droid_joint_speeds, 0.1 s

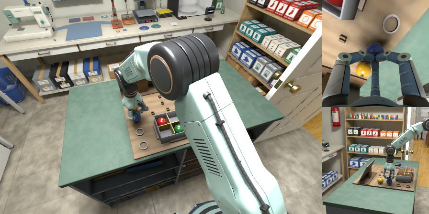R joints -18 38 85 -3 50 -71, 529 173 926, -1 0 -100, -1 100 0, 6, tips 0 -12 133, 9 5 134, -9 5 134. Torso joints 289. Base. Camera 45 187 1536, 62 -19 -76, -30 -95 0

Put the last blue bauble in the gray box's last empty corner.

[-0.01, -0.07, -0.01, 0.00, 0.08, 0.01, 1.00, 0.000, 0.000, 0.000, -0.012, -0.004, 0.000, 0.000, 0.000, 0.000, 0.000, 0.000, 0.000, 0.00]
